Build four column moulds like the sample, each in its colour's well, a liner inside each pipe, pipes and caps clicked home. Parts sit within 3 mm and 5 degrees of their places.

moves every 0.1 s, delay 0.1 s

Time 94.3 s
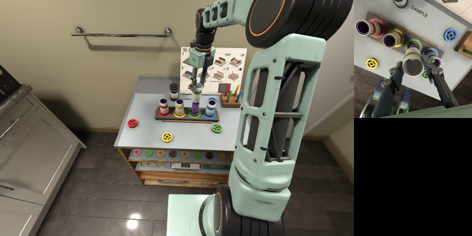C550 R525609396499600500576500564046e541514313

hold
hold
R500505500
R500510500500501499500
R500514500
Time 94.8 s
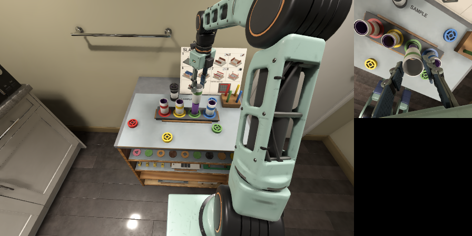C550 R525611396500600501576500565046e541514313

R500517501500500500500
R500528500
R500538500
R500538500
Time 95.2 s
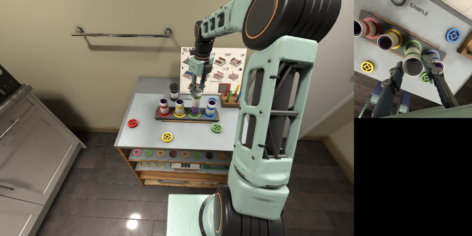C550 R525620396500600500577500564046e541517316

R500532500
R500525500
R500521499
R500518499
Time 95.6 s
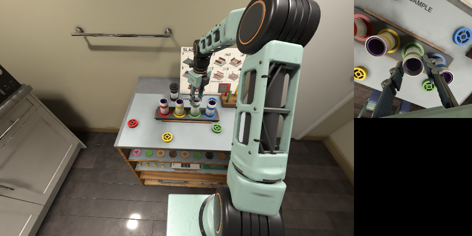C550 R525634396500600500577500564046e541521321

R500517499
R500517499
R500520499
R500521499
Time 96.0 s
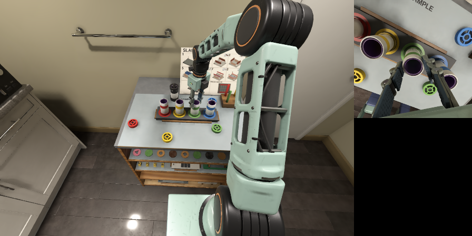C550 R525638397500600501577499564046e541523324

R500518499
R500508499
R500497500
R500495500
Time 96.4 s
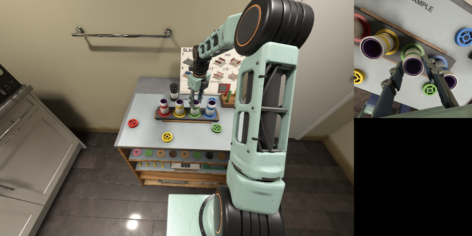C550 R525638397500600502577499564046e541522323

R500495500
hold
hold
hold
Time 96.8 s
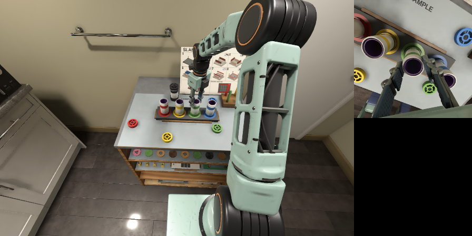C550 R525636396500600501577500564046e541522322

hold
R500502500
R500505500499500500513
R500505500
hold
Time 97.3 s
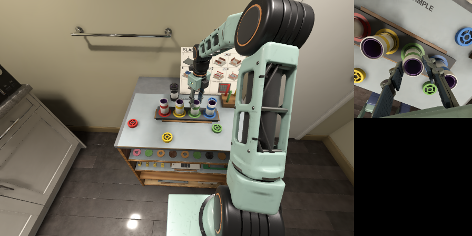C550 R525638396500600500577500564052e541522322

hold
hold
hold
R500489500
R500477500
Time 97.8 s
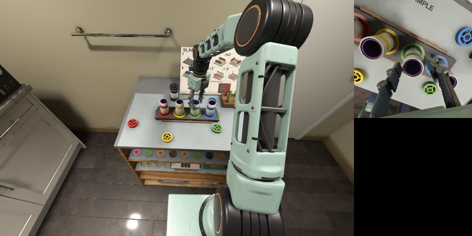C550 R525638396500600500577500564059e541523323

R502468501501502500500
R507465503500505500494
R519466508500507500500
R531471512500509500487
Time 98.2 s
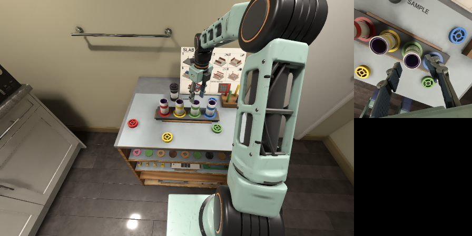C550 R526625397500600500579500562059e541518318

R540483515499510500500
R545493518499511500490
R548500519500511500500
R548501519500511500492
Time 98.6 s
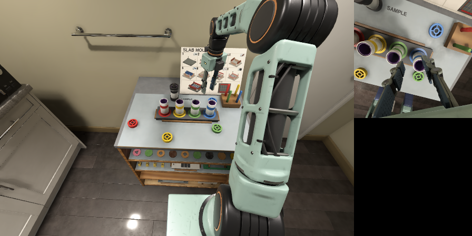C550 R542617403500600500587500549040e546520320

R547501518500511500500
R545502518501510500500
R540504516501509500500
R537505514500509499500
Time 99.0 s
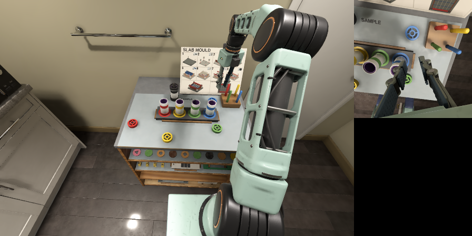C550 R562617411499600500594501535032e554529326

R531508513500508499500
R525510510501506500500
R517512507501504500500
R509513504
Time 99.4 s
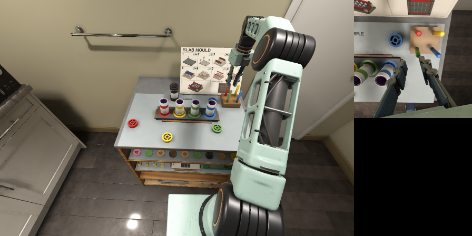C550 R576620417499600500597501524032e559538332

R503509502500501499500
hold
hold
R500510500
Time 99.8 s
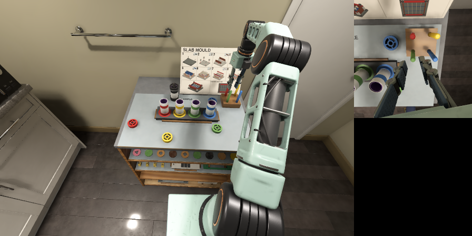C550 R579624418500600500598500521032e560541333

R500521500
R500525500
R500523500501500500479
R500514500
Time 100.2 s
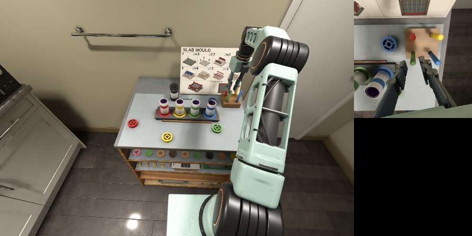C550 R579630418500600500598500521032e560543334

R500505500
hold
hold
hold
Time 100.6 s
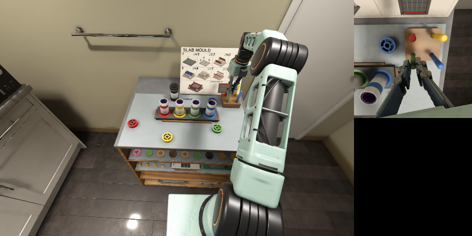C550 R579635418500600501598500521013e561543334

hold
R500489500
R500476499
R498466499
R493462497499501500500
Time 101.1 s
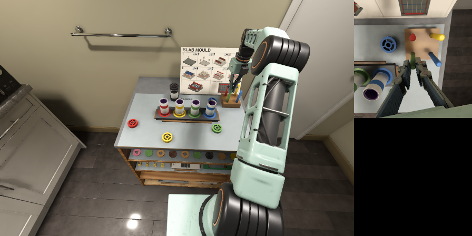C550 R579630418500600501598500521013e560541333

R482460494
R472463489500501500500e490474485
R463466485500502500500
R460472483
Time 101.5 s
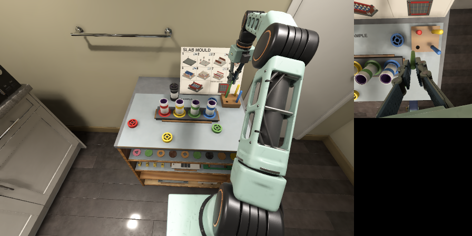C550 R573615416500600500598500520013e557533329

R455477483500502501500
R454481482
R455485482499502500500
R454488482499502500500
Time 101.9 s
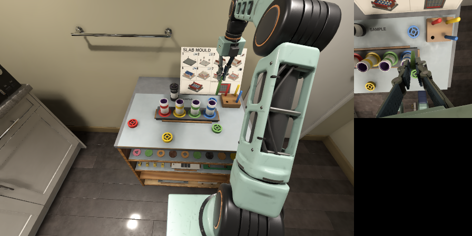C550 R553603407500600501598500517013e549521320

R457493483
R460496484500501501500
R465501487500502501500
R472505489
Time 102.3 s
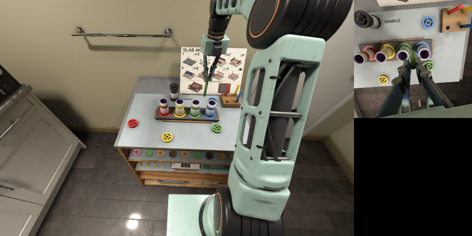C550 R536599400500600501599500515013e541514313

R482510493
R490513496
R496509499
R499503500
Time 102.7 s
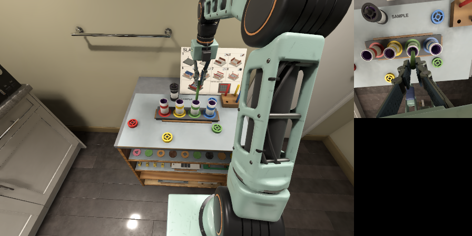C550 R525603396500600501599500514013e538512311

hold
hold
R501518500499500500500
R501537499
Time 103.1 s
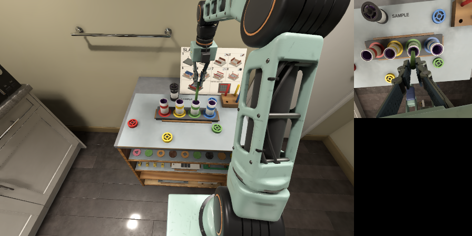C550 R525604396499600501599500514013e538513311

R500546500
R500541500
R500533499
R500523500
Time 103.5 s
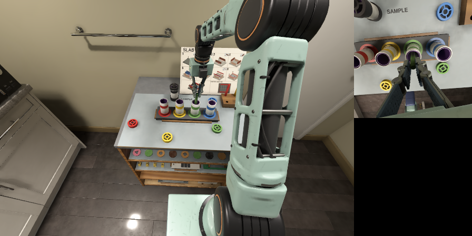C550 R525623396500600500599501514013e538517316

R500519500
R500518500
R500511500
R500503500
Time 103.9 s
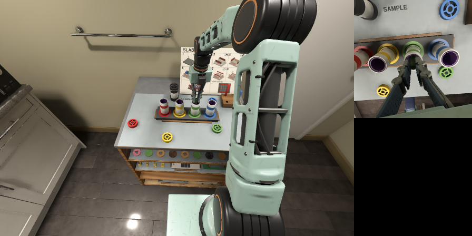C550 R525631396500600500599500514013e538519319

hold
hold
R500500500500500500512
hold
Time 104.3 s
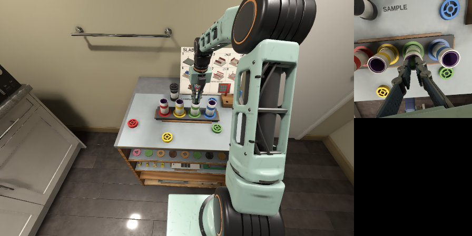C550 R525631396500600500599500514013e538519320

hold
hold
hold
hold
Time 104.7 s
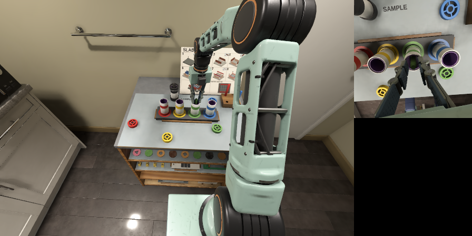C550 R525631396500600500599500514025e538519320

R500489500
R501477500
R506468502501501500500
R513466504501502500500
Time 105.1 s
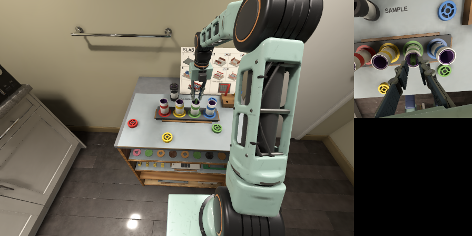C550 R525625396500600500599500514025e538518318

R526471508501502500500
R539480512501502500503
R546491514501503500500
R547498514502503500500
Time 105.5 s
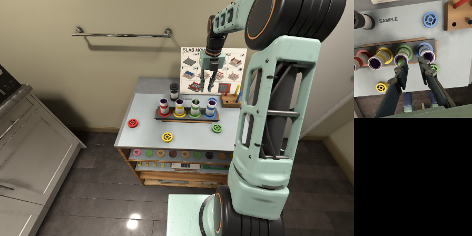C550 R538614400500600502599500511028e542516315

R548500514502503500500
R550500515502503500503
R549501515502503500500
R548501515503503500500
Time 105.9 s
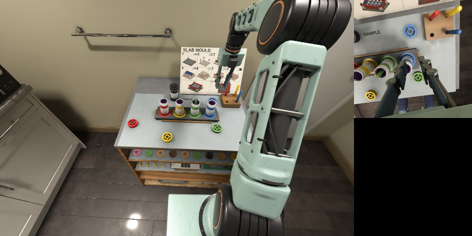C550 R560614407499600505600500506031e550520318

R549501515503503500500
R548503514502503500500
R543507513502502499500
R537509512502502499500
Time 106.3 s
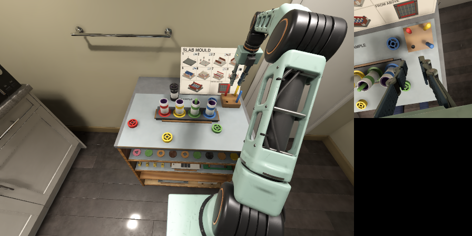C550 R580615413499600508600501502031e559527323

R531512509502502499500
R524515507502502500500
R514516505
R506516502
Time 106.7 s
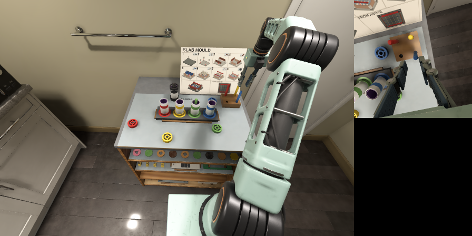C550 R593620417499599510600501499031e565535327

R502510501
hold
hold
hold
R499510500
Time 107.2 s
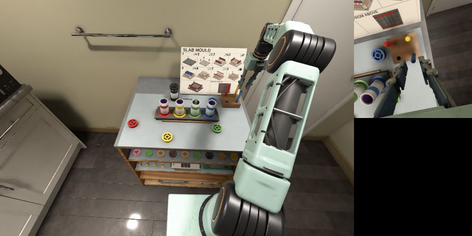C550 R594624417499599511600501499031e566537328

R499521499
R500526499
R501521500500500500479
R500514500
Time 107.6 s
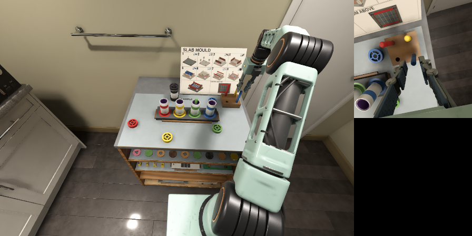C550 R593631417499599511600501499031e567539329

hold
R500501500
hold
hold
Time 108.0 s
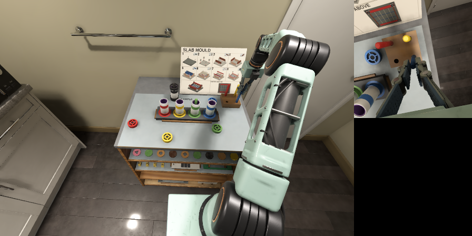C550 R594635417499599510600501499013e567540330

R500488500
R499475500
R497464499
R492462496
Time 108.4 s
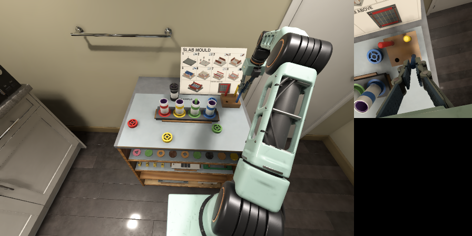C550 R593629417499599511600501499013e567538329

R481462491
R469465485500501500500e485469479
R460471482
R457477480
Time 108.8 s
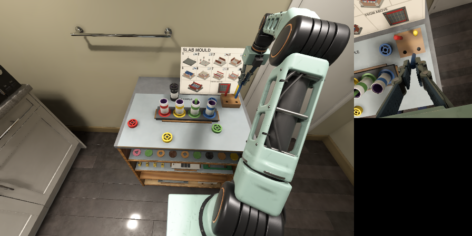C550 R585613413500599511600501498013e562528322

R455482480
R455486479
R458489480499501500500
R461491482
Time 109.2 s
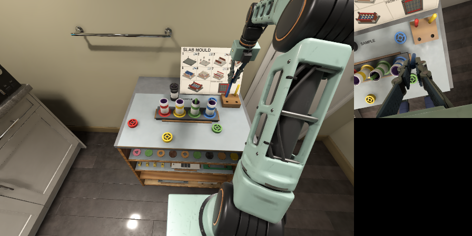C550 R567605404500599511600500498013e552515312

R467494484
R472498487
R479502490
R485504493
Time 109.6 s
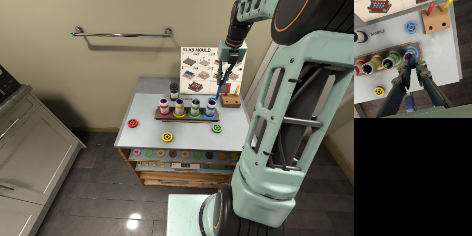C550 R552602397501599511600500497013e546509305

R493503497
hold
hold
hold
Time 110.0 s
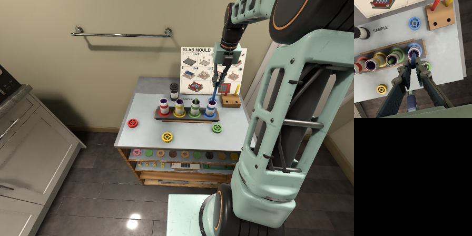C550 R548603395500599510600500497013e544508304

R500519500500500501500
R501537500499500501500
R501545500499500501500
R500542500
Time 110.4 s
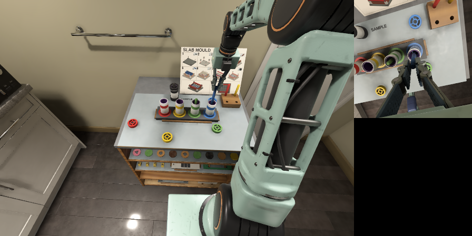C550 R548611395499600510600501497013e545510307

R500533500
R500523500
R500519500
R500518499
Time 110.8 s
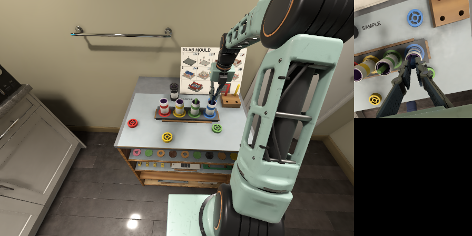C550 R548626395499600509600502497013e546514312

R500511500
hold
hold
R499500500500500500512
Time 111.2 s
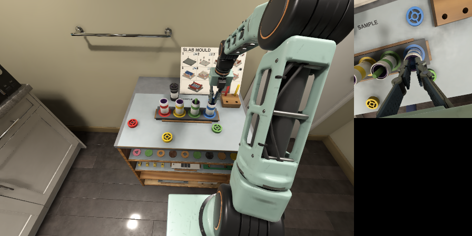C550 R548631395499600510600502497013e547515314

hold
R500500500
hold
hold
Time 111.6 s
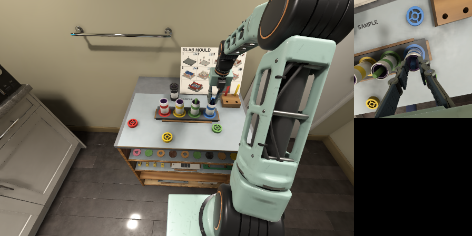C550 R548631395499600510600501497025e547515314

hold
R500489500
R501478501
R506471505501500500500
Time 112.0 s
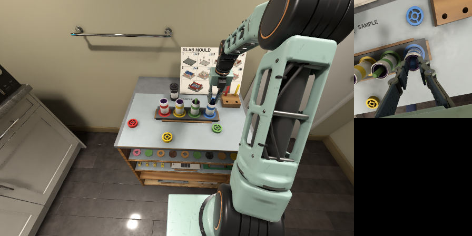C550 R548631395499600509600502497025e546515313

R513469511502500500503
R524474518503499500503
R533480525504499499500
R538489529505499499500
